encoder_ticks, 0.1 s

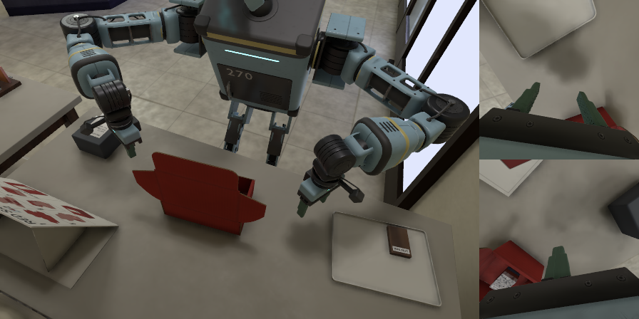R joints 122 52 -97 108 -89 86 -96, 492 -265 135, 0 -1 -100, -48 -88 1, 0. L joints 115 58 -91 111 -92 88 -72, 472 288 119, -1 0 -100, 81 -58 -1, 73. Torso joints 399. Base. Camera 937 205 778, -63 -18 -76, -32 95 4
3437,2644,941,3275,1038,3028,952,0,3352,2705,1017,3316,999,3051,1230,73,399,0,0,2048

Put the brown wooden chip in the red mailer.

3439,2644,942,3275,1039,3030,953,0,3354,2786,1015,3314,1001,3047,1062,72,398,0,0,2048
